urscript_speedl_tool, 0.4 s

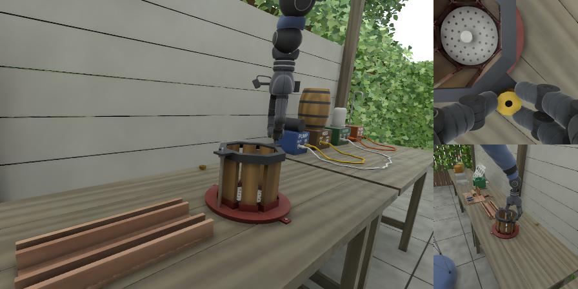R 188 95 690, 1 100 4, 17 -4 98, 15, tips 0 -19 176, 15 19 178, -15 19 178. Base. Camera 297, 1 20 98, 100 -6 0

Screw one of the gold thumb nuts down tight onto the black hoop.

speedl(in_tool([0.001, 0.000, 0.016, 0.00, -0.01, -0.05]), a=5)
rq_move(254)
set_thumb([0.000, 0.000, 0.000])
set_index([0.000, 0.000, 0.000])
set_middle([0.000, 0.000, 0.000])
set_base([0.000, 0.000, 0.000])
